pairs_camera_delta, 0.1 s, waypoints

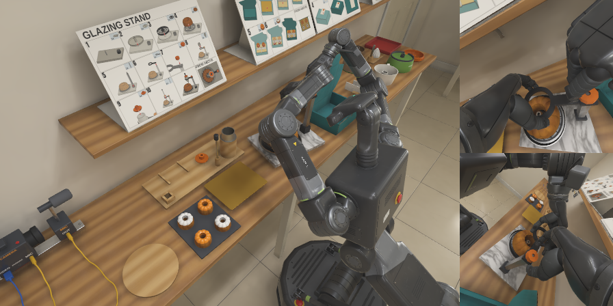R 377 -287 1337, -8 74 67, -70 44 -56, 31, tips 15 16 124, 16 82 126, 7 43 75, -10 40 66, -21 39 59. L 281 -221 1318, 14 57 81, 79 43 -43, 73, tips 16 -4 124, 24 -92 125, 6 -92 126, -10 -43 56, -22 -42 51. Base. Camera 987, 0 -72 -69

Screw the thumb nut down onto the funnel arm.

R: position x=-4 y=+2 z=-2 rotation rx=+0.9 ry=-4.2 rz=-6.8 thumb thumb_x=+0 thumb_y=+0 thumb_z=+0 index index_x=-1 index_y=-3 index_z=+0 middle middle_x=+0 middle_y=+0 middle_z=+0 ring ring_x=+0 ring_y=+0 ring_z=+0 little little_x=+1 little_y=+0 little_z=-1 | L: position x=+0 y=-1 z=+0 rotation rx=-0.6 ry=+0.4 rz=-0.3 grip=-15 thumb thumb_x=+4 thumb_y=-32 thumb_z=-4 index index_x=-2 index_y=+15 index_z=+0 middle middle_x=+0 middle_y=+14 middle_z=-1 ring ring_x=+0 ring_y=+1 ring_z=+1 little little_x=+1 little_y=+1 little_z=+1 | base forward=+0 left=-1 turn_left=+0.0
